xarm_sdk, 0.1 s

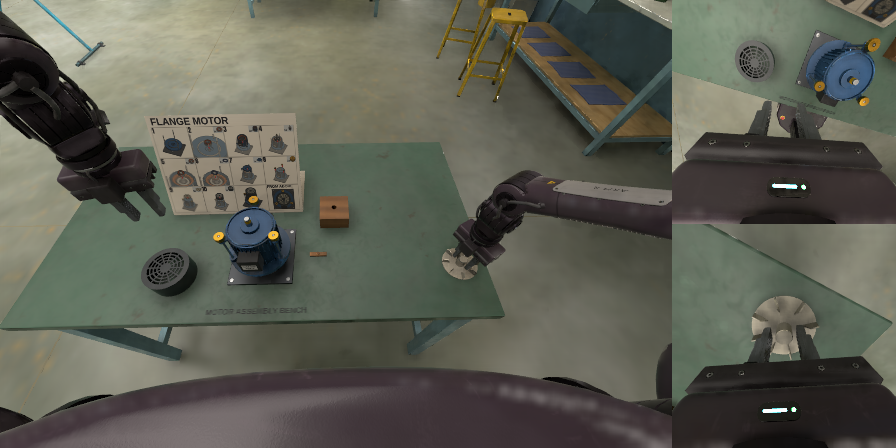R 460 -375 806, 0 0 -100, -88 -48 0, 35. L 444 345 1082, 0 -1 -100, 22 -98 1, 35. Base. Camera 128 -3 1481, 57 -2 -82, -3 -100 0
right.set_servo_cartesian([459.6, -374.7, 805.6, 179.9, 0.0, -61.2])
right.set_gripper_position(267)
left.set_servo_cartesian([444.3, 345.5, 1081.7, 179.6, 0.1, 12.8])
left.set_gripper_position(273)
base.move(0.0, 0.0, 0.0)

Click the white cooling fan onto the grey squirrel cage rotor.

right.set_servo_cartesian([459.4, -374.5, 802.1, 180.0, 0.0, -61.3])
right.set_gripper_position(345)
left.set_servo_cartesian([444.3, 345.6, 1081.7, 179.6, 0.1, 12.8])
base.move(-0.1, 0.1, 0.0)
